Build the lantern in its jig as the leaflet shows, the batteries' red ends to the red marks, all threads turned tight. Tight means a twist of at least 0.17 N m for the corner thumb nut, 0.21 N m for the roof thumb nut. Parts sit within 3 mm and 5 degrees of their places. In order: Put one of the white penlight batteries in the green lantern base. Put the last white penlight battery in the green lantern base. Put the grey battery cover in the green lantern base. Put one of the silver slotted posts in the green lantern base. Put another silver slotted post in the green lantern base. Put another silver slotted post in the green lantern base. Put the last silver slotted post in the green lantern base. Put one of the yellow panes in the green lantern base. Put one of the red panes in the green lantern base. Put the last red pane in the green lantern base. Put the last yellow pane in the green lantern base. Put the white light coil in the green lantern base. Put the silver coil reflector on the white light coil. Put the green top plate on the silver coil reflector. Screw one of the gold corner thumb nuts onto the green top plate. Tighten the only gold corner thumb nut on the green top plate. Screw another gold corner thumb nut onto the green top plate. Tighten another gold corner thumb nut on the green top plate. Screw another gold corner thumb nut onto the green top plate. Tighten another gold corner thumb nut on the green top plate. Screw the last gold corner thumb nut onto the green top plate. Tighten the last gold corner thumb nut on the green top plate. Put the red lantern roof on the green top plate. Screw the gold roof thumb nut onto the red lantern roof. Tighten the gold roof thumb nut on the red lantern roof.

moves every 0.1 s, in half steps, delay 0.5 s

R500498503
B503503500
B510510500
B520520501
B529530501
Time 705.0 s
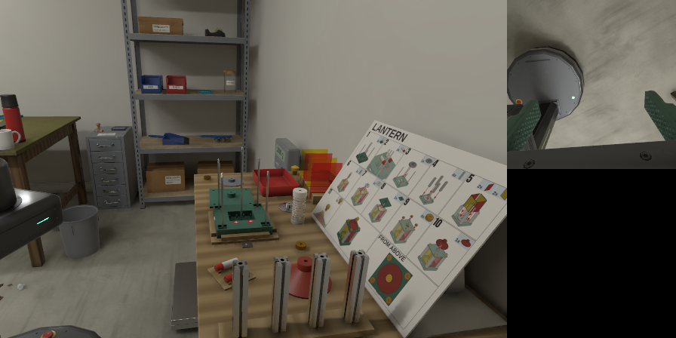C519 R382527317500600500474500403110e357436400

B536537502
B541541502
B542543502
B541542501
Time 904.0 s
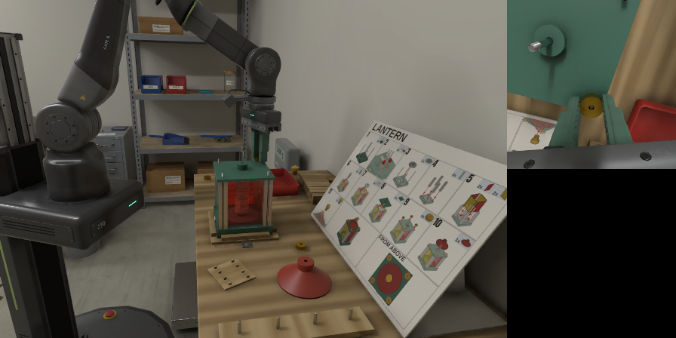C519 R507561451500600500461500592022e436444457

hold
hold
R497498500500452500500
R497498500500406500500
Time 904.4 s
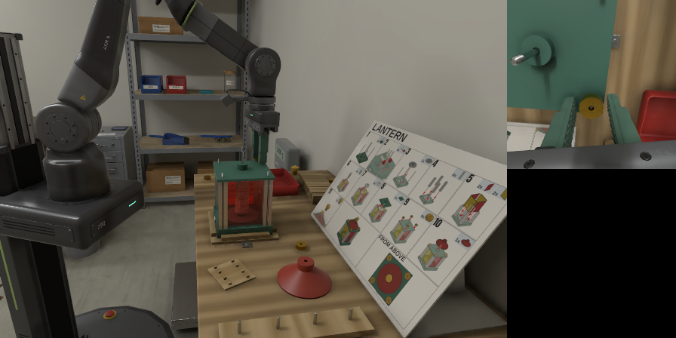C519 R507561451500600500465500594032e436444457

R497500500500392500500
R499500499500392500500
R499498499500390500500
R497498500500390500500
R497498500500392500500
R497498500500392500500
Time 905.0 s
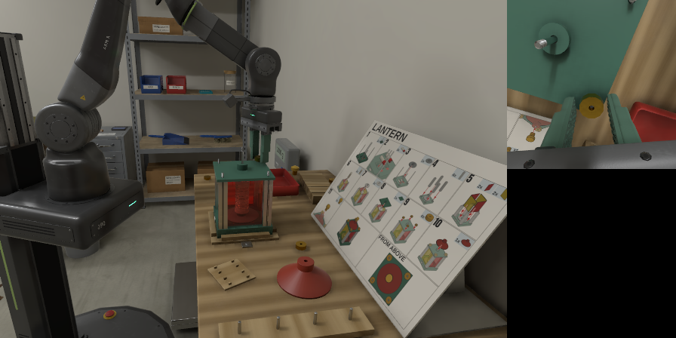C519 R507561451500600500435500576032e436444457

R499500499500390500500
R499500499501390501500
R497498500501392501500
R497498500501392499500
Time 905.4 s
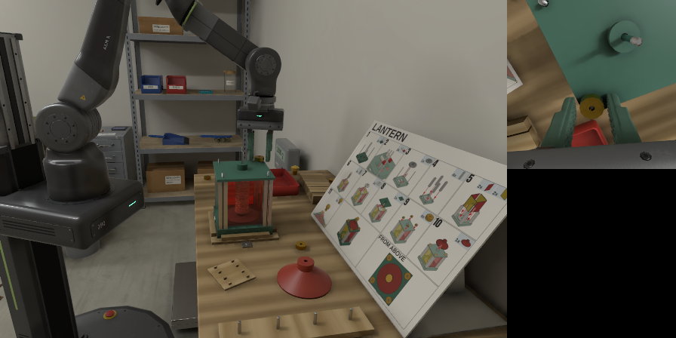C519 R507561451500600500400500493032e436444457

R499498499501390499500
R499498499500390500500
R497500500500392500500
R499500501500392500500
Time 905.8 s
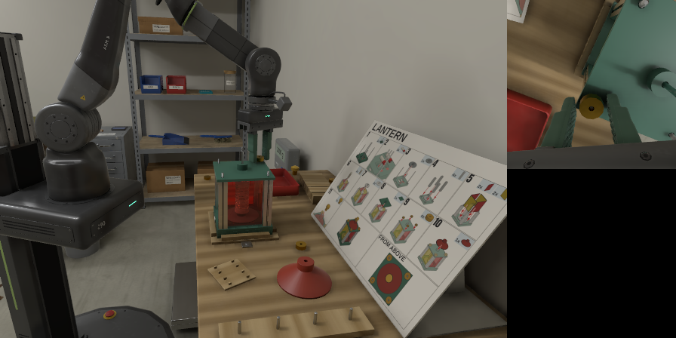C519 R507561451500600500430500428032e436444457

R499498499500392500500
R499498499501390499500
R497498500501390499500
R497498500499392499500
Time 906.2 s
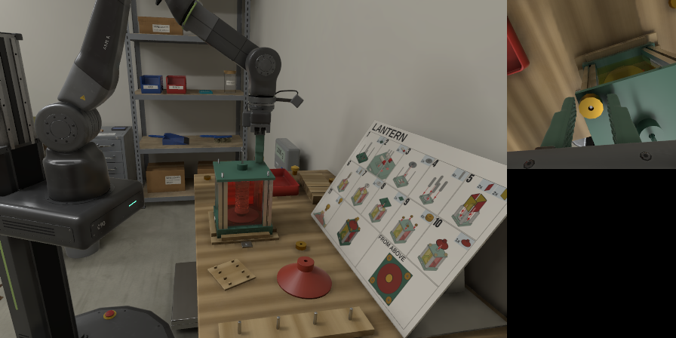C519 R507561451500600500506500400032e436444457

R499498499499392499500
R499500499500390500500
R497500500500390500500
R497498500500392500468
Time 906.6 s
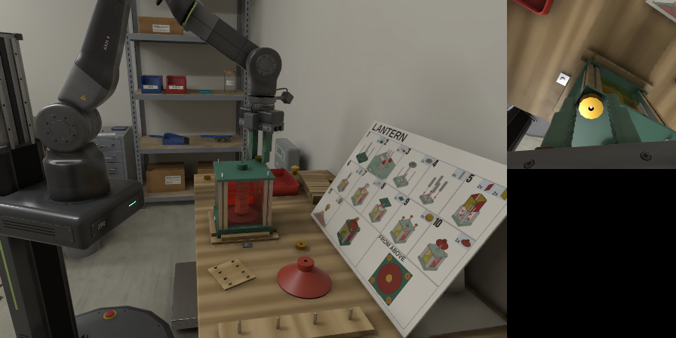C519 R507561451500600501578501437032e436444457

R497498500501392499500
R499498499501398499500
R499498499500434500500
R499498499500480500500
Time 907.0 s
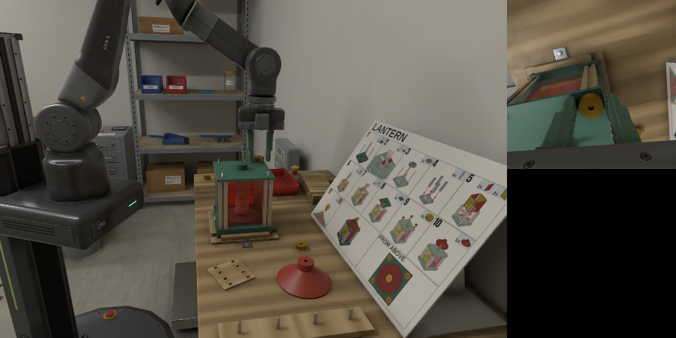C519 R507561451500600500599500515032e436444457

R499498499500538500500
R499498499500586500500
R499498499500606500500
R499498499500610500500
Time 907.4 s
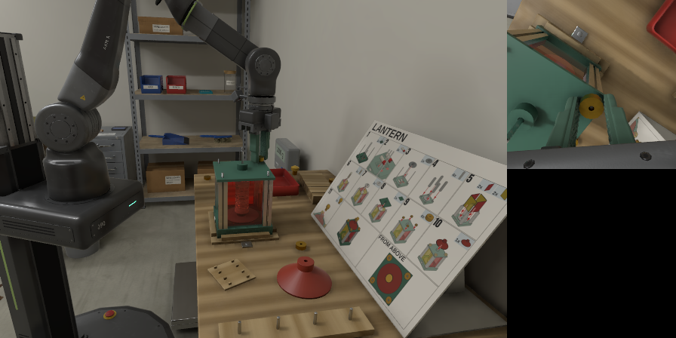C519 R507561451500600500557500582024e436444457

R499498499500610500500
R497498500500610500500
R497498500499610501500
R499498499499610501500
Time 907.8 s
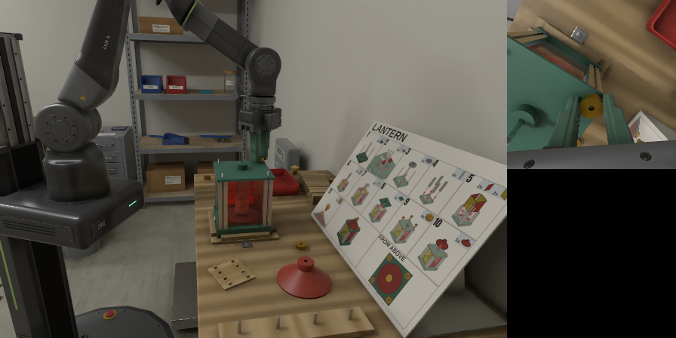C519 R507561451500600500574500568024e436444457

R499498499500610500500
R499498499500610500500
R499498499500610500500
R499498499500610500500
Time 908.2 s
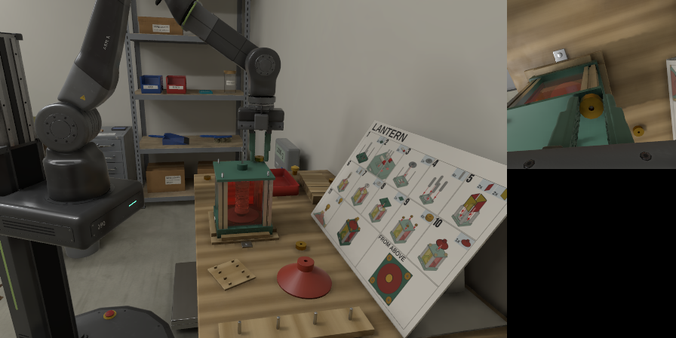C519 R507561451500600500600500491024e436444457

R499498499500610500500
R497498500500610500500
R497498500500608500500
R499498499500608500500
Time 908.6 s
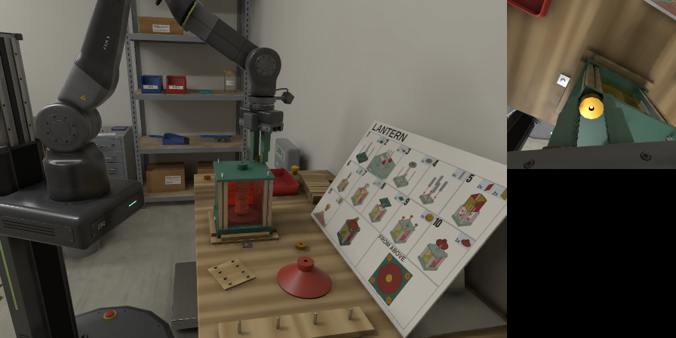C519 R507561451500600500551500414024e436444457

R499498499500610500500
R499498499500610500500
R499498499500610500500
R499498499500610500500
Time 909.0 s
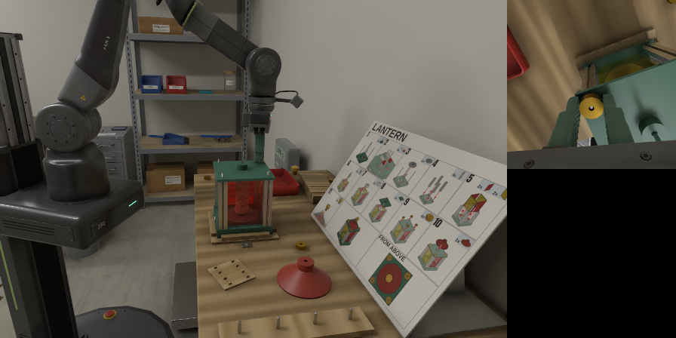C519 R507561451500600500470500405024e436444457

R497498500499610501500
R497498500499610501500
R497498500500610500500
R499498499500610500500
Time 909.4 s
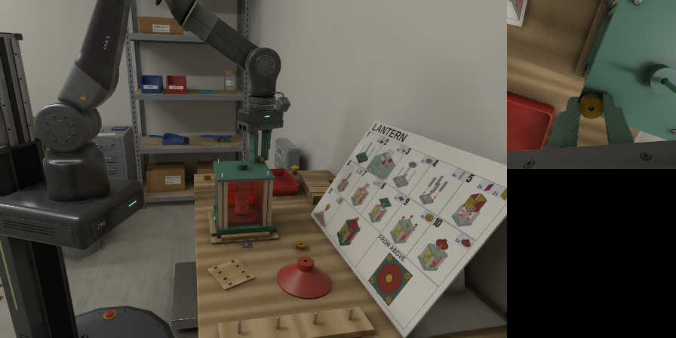C519 R507561451500600500414500449024e436444457

R499498499500610500500
R499498499500602500510
R499498499500564500508
hold
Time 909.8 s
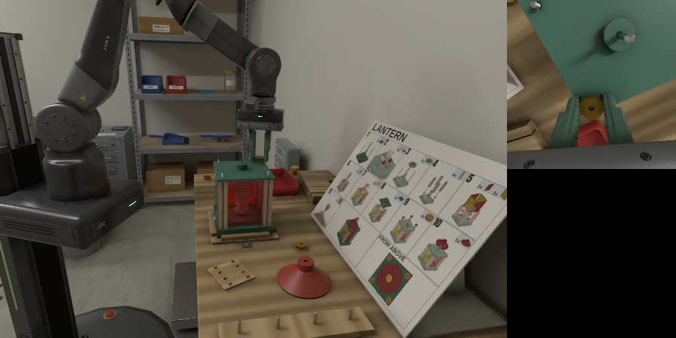C519 R507562451500600500408500539024e436444457

R499498499500504500500
hold
R497500500
hold
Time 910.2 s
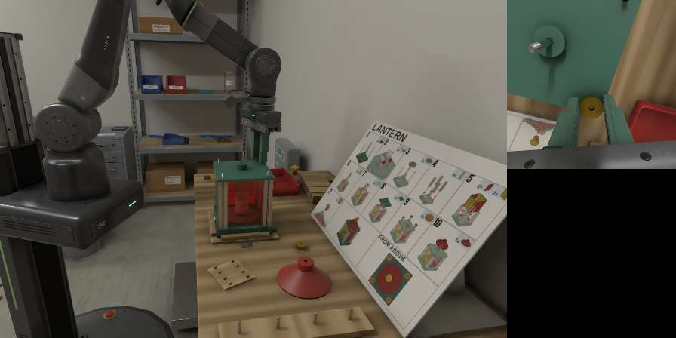C519 R507562451500600500461500592024e436444457

hold
hold
hold
R497498500500452500500
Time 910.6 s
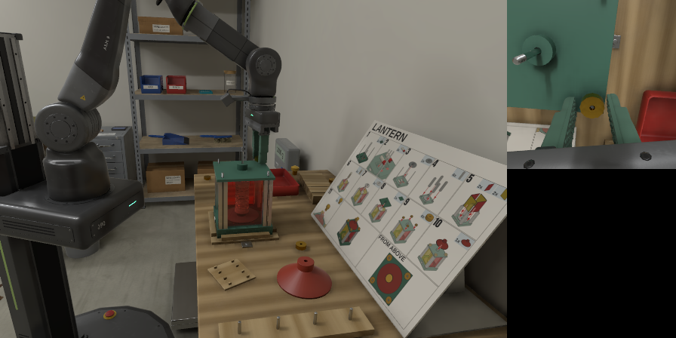C519 R507561451500600500465500594032e436444457

R497498500501406499500
R497498500501392499500
R499498499500392500500
R499498499500390500500
R497500500500390500500
R497500500501392499500
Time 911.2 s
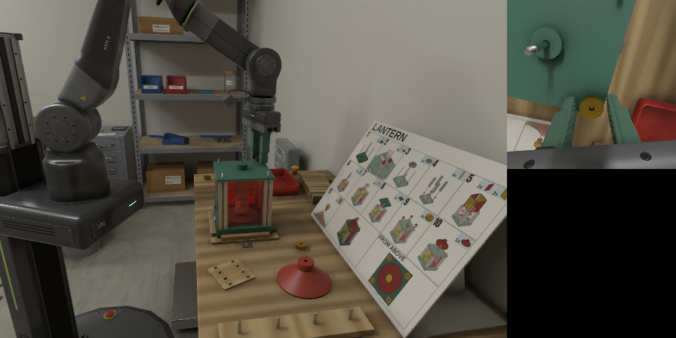C519 R507562451499600500443500582032e436444457

R499498501501392499500
R499498499500392500500
R499498499500390500500
R499498499500390500500
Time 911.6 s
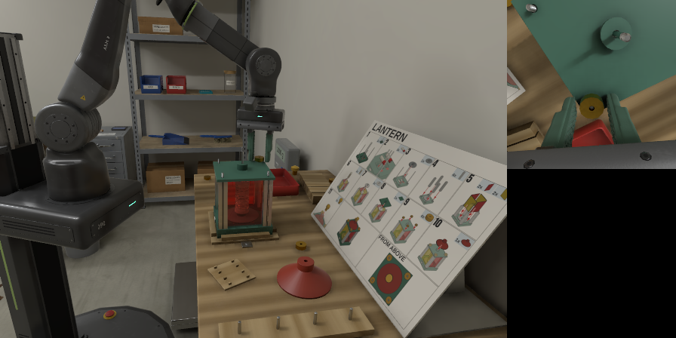C519 R507561451500600500401500513032e436444457

R497498500500392500500
R497498500500392500500
R497500500501390499500
R499500499501390499500
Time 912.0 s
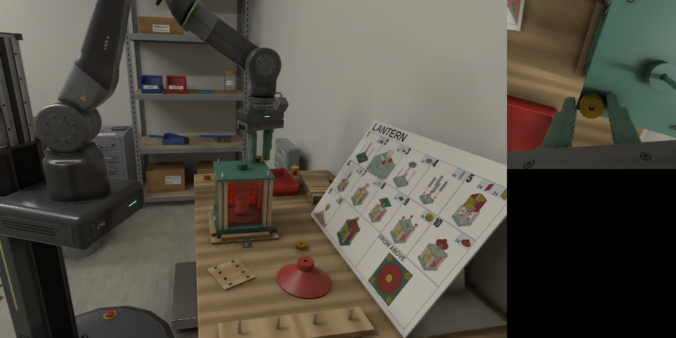C519 R507562451500600500423500436032e436444457

R499498499500392500500
R497498500500392500500
R497498500500390500500
R499498499499390499500
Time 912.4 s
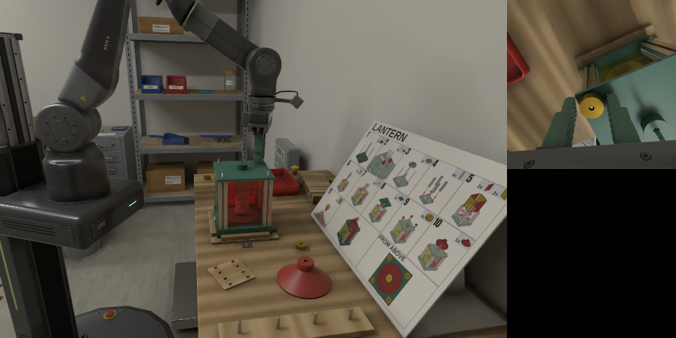C519 R507561451500600500495500400032e436444457

R499500499501392499500
R497500500501392499500
R497498500500392500500
R497498500500390500500
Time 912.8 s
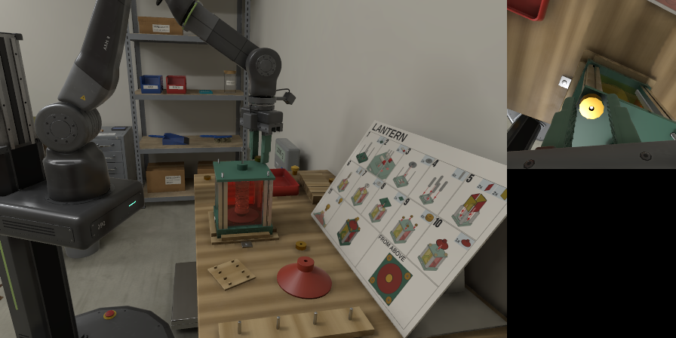C519 R507562451499600500571501429032e436444457

R499498499500390500468
R499498499501392499500
R497498500501398499500
R497498500500434500500
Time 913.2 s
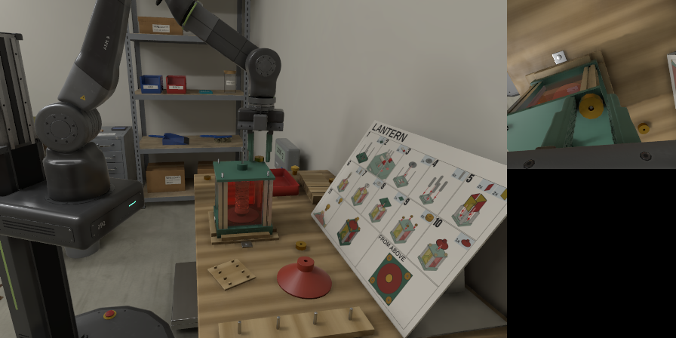C519 R507562451500600500599500515032e436444457

R497500500500480500500
R499500499500538500500
R499500499500586500500
R499500499499608499500
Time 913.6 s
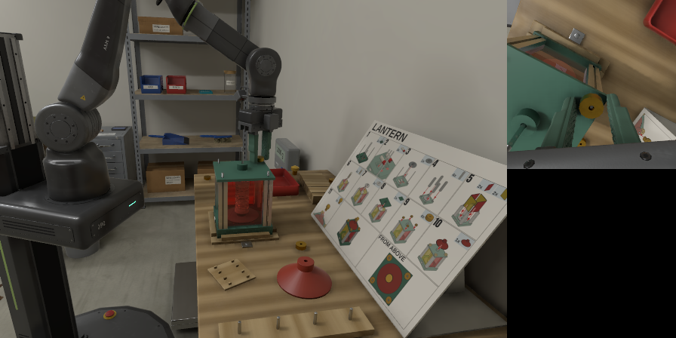C519 R507561451500600501565500576032e436444457

R499500499499610499500
R497500500500610500500
R497500500500610500500
R497500500500610500500
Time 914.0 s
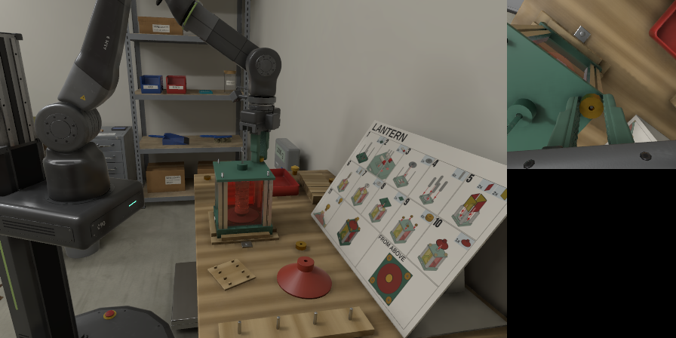C519 R507561451499600500566500575024e436444457

R499500499500610500500
R499500499500610500500
R499500499500610500500
R499500499500608500500
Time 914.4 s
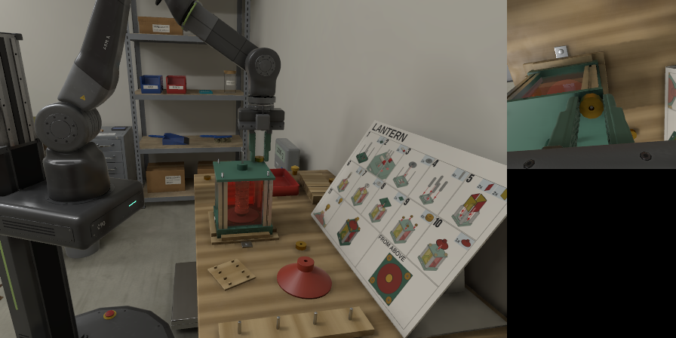C519 R507562451500600500600500501024e436444457

R499500499500608500500
R499500499500610500500
R499500499500610500500
R499500499500610500500
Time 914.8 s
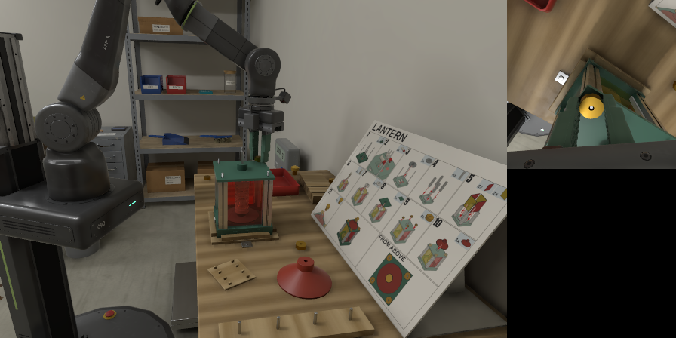C519 R507562451500600500568500426024e436444457

R499500499500610500500
R499500499500610500500
R499500499500610500500
R499500499500610500500
